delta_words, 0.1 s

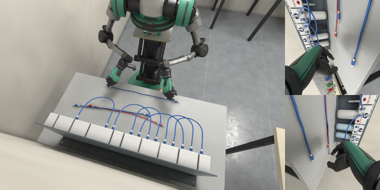R -267 925 582, -79 62 2, -1 2 -100, 15, tips 15 26 124, 15 68 125, 6 43 74, -10 40 66, -22 39 60. L 193 926 458, 69 62 -38, 51 -4 86, 15, tips 15 -25 124, 15 -68 126, 6 -43 74, -10 -40 66, -22 -39 60. Base. Camera 1022, -2 89 45, 100 2 0

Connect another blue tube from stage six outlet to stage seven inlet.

R left 4 down 19 away 8 cw 8 tipleft 1 close 1t501500500i500500501m500500500l500500500 L right 10 down 18 away 5 ccw 8 tipright 1 open 1t500500500i500500500m500500500r500500500l500500500 B500500500
